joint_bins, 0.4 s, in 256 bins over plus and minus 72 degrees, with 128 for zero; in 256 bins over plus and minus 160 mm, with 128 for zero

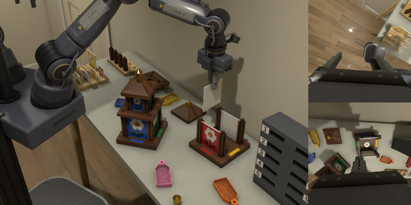R joints 21 40 -68 66 33 75 -64, 326 -659 244, 0 0 -100, -25 -97 0, 2. L joints 6 8 -10 93 -19 74 -12, 401 382 335, 0 0 -100, 0 -100 0, 110. Torso joints 581. Base. Camera -635 -1119 885, 67 49 -56, 57 -82 -4

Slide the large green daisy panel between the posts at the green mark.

129 129 130 129 129 125 127 0 128 128 128 128 128 128 128 255 128 128 128 128
